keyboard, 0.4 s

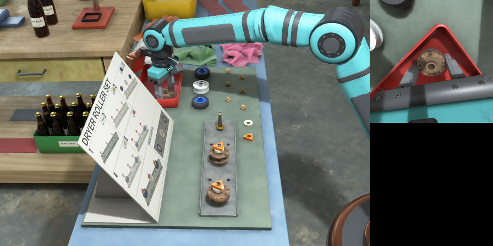R -124 851 1300, 0 100 0, -56 0 -83, 57. Camera 882, -4 60 80, 100 7 0

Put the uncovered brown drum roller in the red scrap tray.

> d1 r1 z15
